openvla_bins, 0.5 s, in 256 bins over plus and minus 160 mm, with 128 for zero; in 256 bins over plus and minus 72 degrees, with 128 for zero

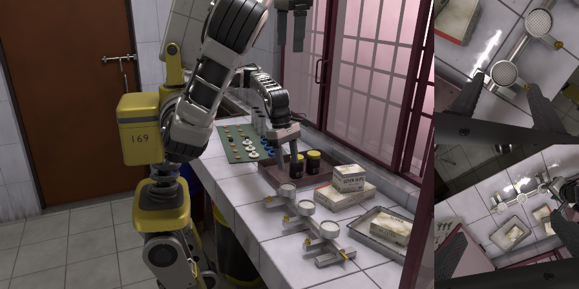R 166 -233 806, 4 92 40, -12 -39 91, 110. L 229 59 1132, 19 96 21, -76 28 -58, 57. Base. Camera 1506, -4 -92 -40

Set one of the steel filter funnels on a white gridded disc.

128 126 127 128 128 128 255 128 126 127 128 128 128 133 128 128 128
